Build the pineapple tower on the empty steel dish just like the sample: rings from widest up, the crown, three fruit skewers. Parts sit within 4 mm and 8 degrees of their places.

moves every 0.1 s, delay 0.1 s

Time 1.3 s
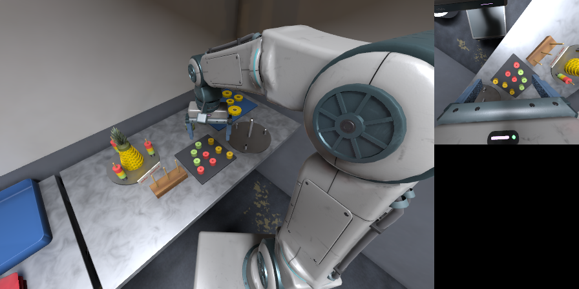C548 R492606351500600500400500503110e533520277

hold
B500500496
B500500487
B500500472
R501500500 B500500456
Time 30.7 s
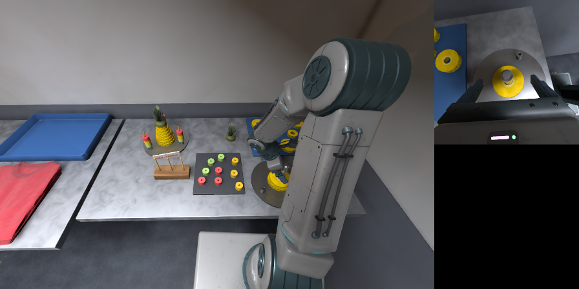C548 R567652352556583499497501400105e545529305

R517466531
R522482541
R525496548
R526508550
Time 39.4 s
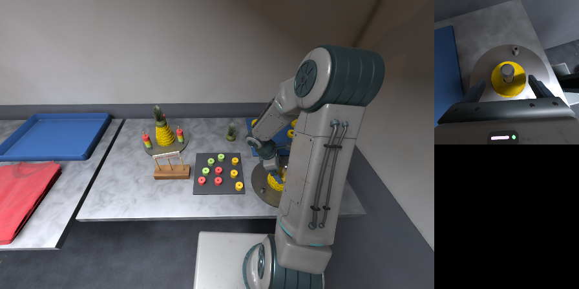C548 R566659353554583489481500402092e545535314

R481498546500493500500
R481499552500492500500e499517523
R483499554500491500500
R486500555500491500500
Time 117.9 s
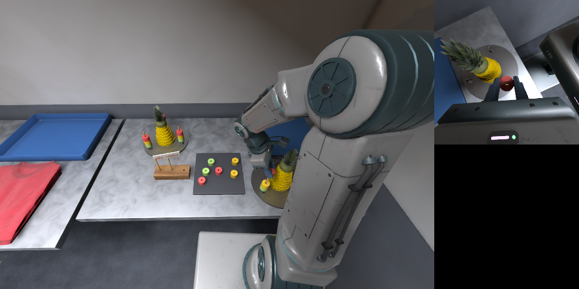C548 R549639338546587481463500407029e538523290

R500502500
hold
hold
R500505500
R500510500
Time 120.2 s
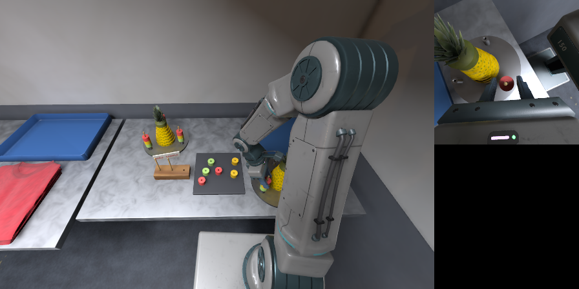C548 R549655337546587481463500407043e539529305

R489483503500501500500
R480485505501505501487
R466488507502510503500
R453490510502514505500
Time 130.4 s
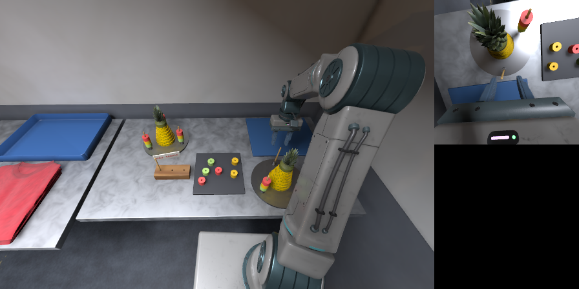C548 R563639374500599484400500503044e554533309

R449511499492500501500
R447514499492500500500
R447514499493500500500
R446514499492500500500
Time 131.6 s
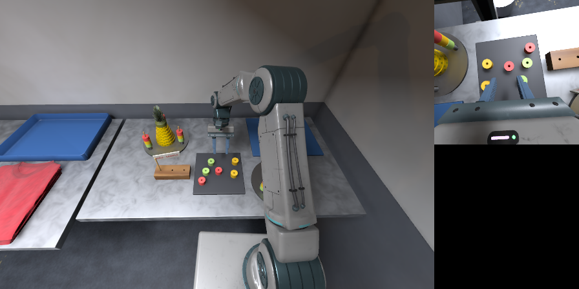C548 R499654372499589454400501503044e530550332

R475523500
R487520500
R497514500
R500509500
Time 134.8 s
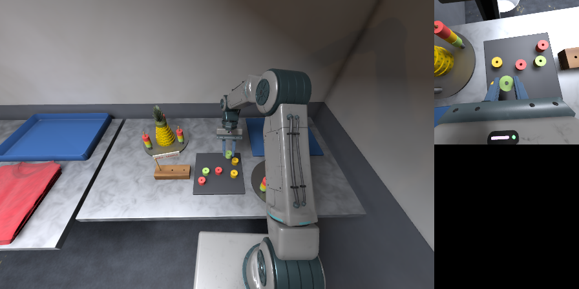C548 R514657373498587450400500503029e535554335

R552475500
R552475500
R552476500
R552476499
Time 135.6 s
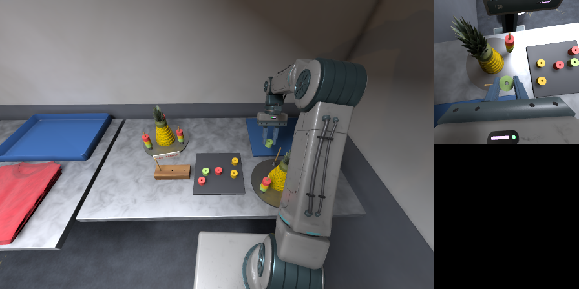C548 R556637373499587450400500503029e552544325

R534495500
R519505500
R508511500
R502512500
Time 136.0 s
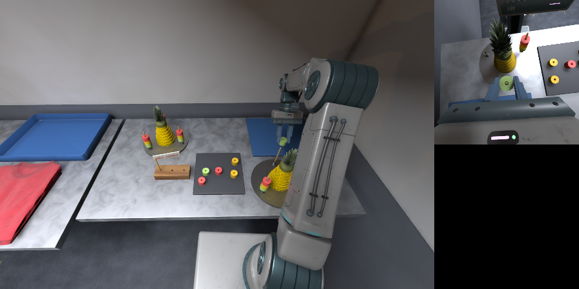C548 R568636373499586450400500503029e557545324

R500509500
R500506500
R499504500
R500503500
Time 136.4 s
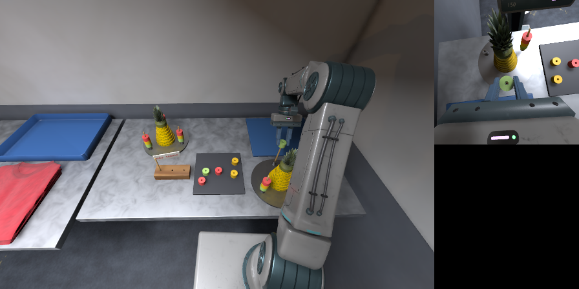C548 R568640373499587450400500503029e557546326

hold
hold
hold
R500503499
R500508499
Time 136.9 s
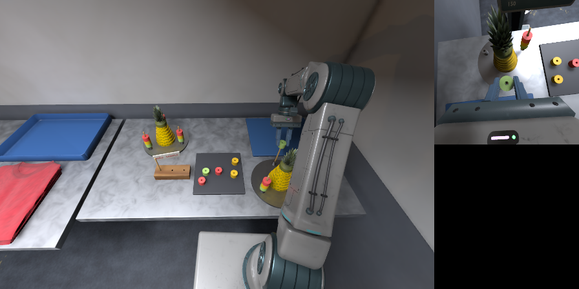C548 R568640373499587450400500503029e557546326

R501512499
R501515500
R500522500
R500530500
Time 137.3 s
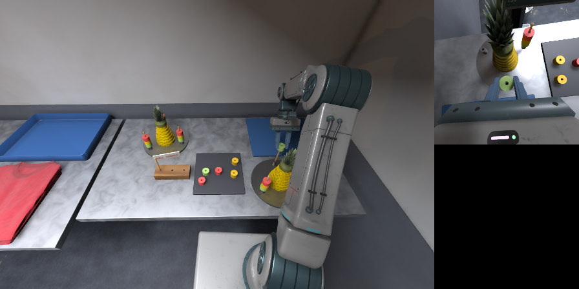C548 R568646373499587450400500503029e558548327

R500535500
R500535500
R500532500
R500528500
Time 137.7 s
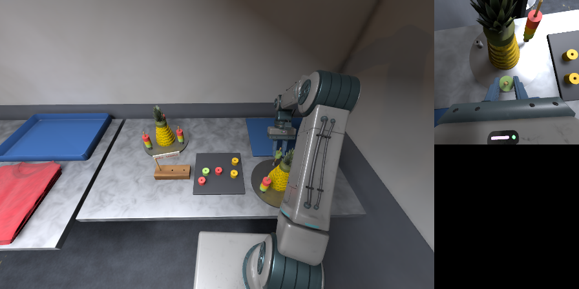C548 R568659373499586450400500502029e559553332

R501520501
R500513500
hold
R500502500
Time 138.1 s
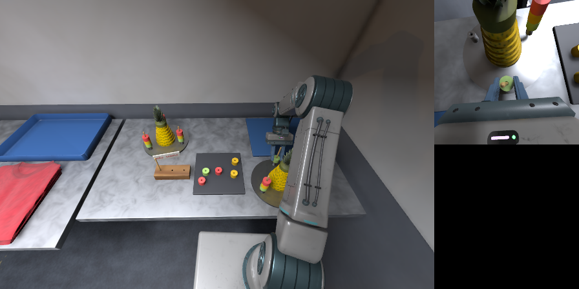C548 R568667373499586450400500503029e560558336

hold
hold
hold
hold
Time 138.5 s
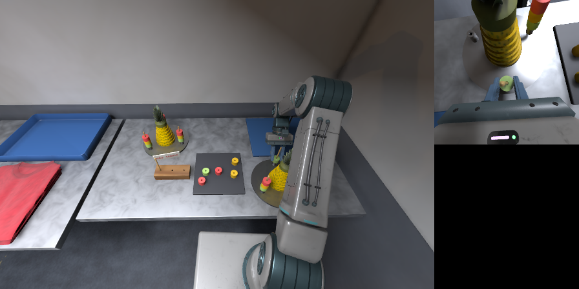C548 R568667373499587450400500503029e560558336

hold
R500500500500500500514
hold
hold
hold
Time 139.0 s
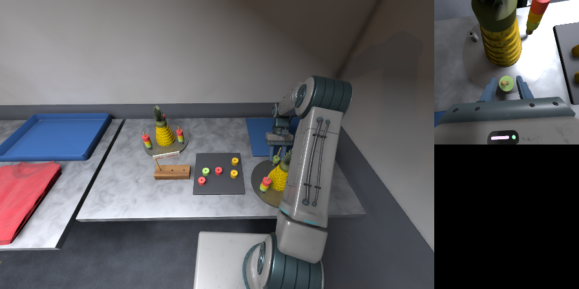C548 R568667373499587450400500503043e560558336

R500495502
R500488505
R499483509
R496483510500501500500
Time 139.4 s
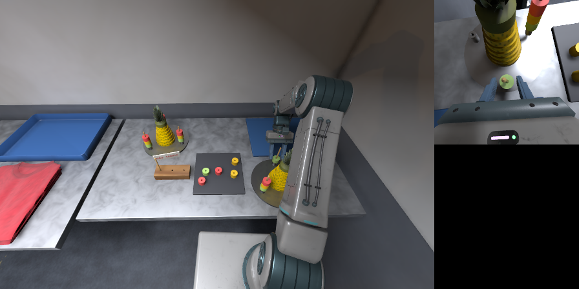C548 R568664374499587450400500503043e560558336

R489487517
R479492528500502500500e494513511
R469496537500503500500
R461497540500504500500
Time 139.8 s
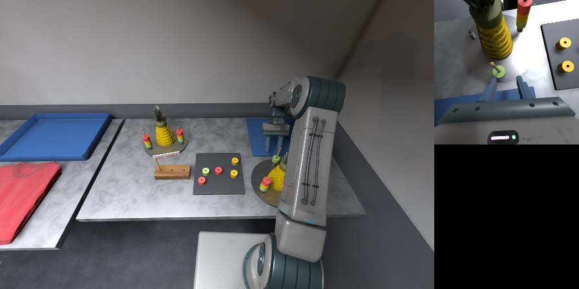C548 R562659383498587450400500505043e558559337

R454496533500504500500
R449496522500505500500
R448496505500506500500
R449496487500506500500
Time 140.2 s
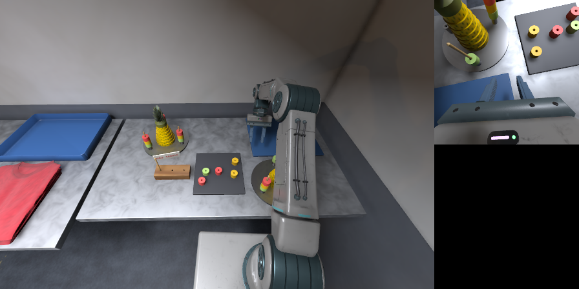C548 R543658394495586450401500511043e550567344

R453496471501505500500
R459497460501504500500
R467501459500503501500
R475508464500503501500
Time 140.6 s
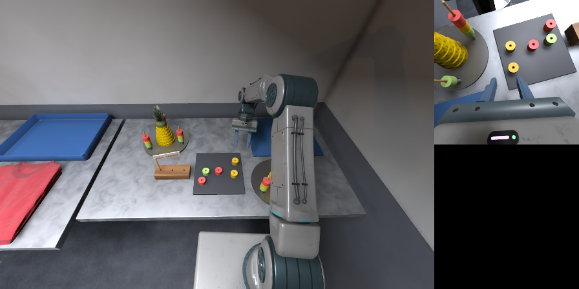C548 R525657382492587451402501518043e543558339

R484515475
R492518487
R498515496
R500510500
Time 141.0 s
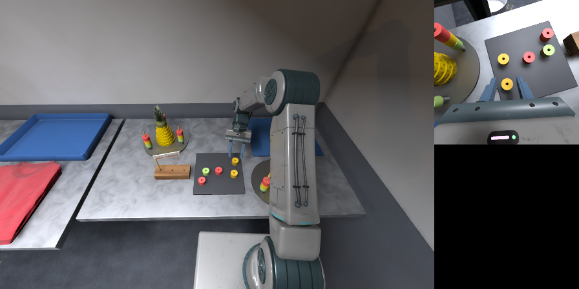C548 R519662373490587451402500520043e540554336

R500505500
hold
hold
hold
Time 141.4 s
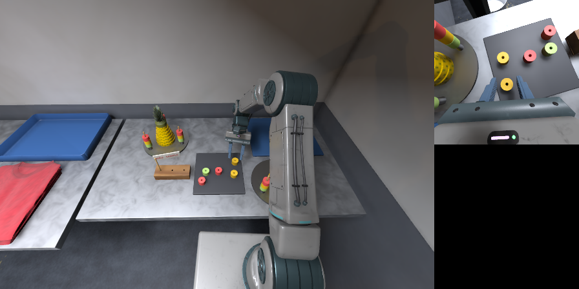C548 R519664373490587451402500520043e540555337

R501507501
R502515502
R501521502
R500520501
R500514500
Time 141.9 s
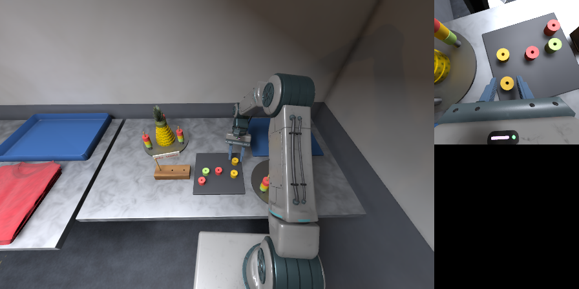C548 R520669374490587451402500520043e540558339

R500507500
R500502500
hold
R500500500500500500481
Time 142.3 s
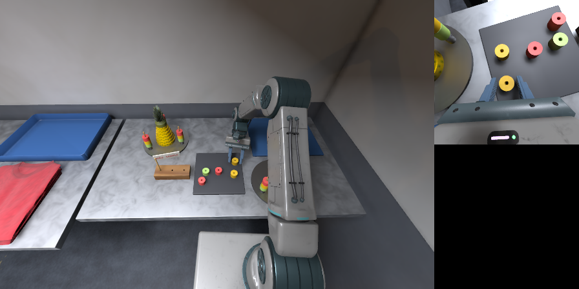C548 R520673374490587451402500520043e540561341

hold
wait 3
R500500500500500500490
hold
hold
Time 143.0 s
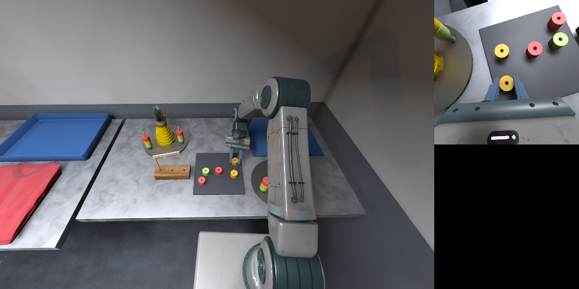C548 R520673374490587451402500520029e540561341

R501493500
R503485500
R513475499500499500500
R525469499500498500500
R537466499499497500500
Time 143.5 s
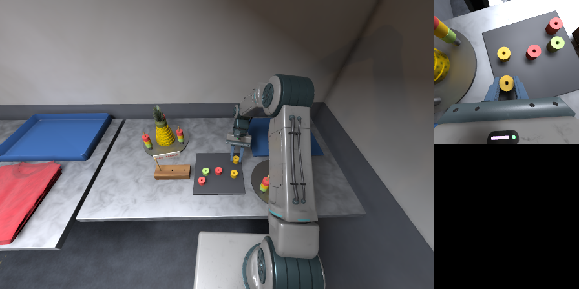C548 R521668374490587451402500519029e541557339

R543466498499496500500
R545466498499495500500
R546465498500495500500
R546466499500495499500
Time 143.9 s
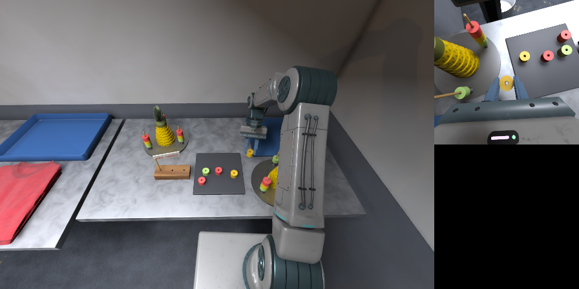C548 R538654373493587450401500514029e547550332

R545466499500495499500
R544467499500495500500
R543470498500496500500
R537480499499496500500e515497493
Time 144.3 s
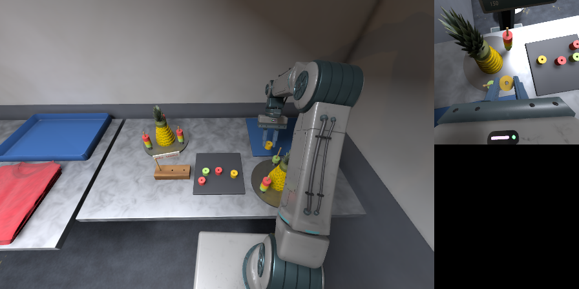C548 R556640373496587450400500507029e553545326

R527491499499497500500
R515503500
R506509500
R501511500
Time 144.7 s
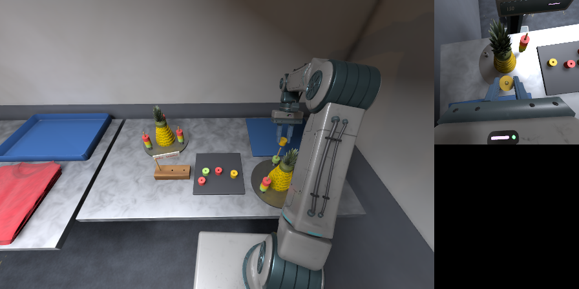C548 R568636373498586450400500503029e557545324

R500509500
R500506499
R500504500
R500502500
